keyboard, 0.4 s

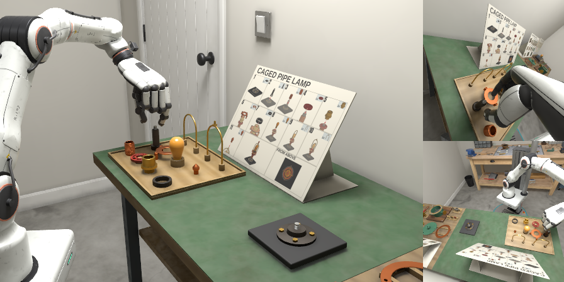R -191 439 1399, -1 100 0, 90 1 -44, 25, tips 22 34 177, 21 99 178, 9 62 106, -14 57 94, -30 56 85. Camera 554, 0 35 94, 100 1 0

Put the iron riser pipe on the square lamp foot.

> d4 f32 w7 x1
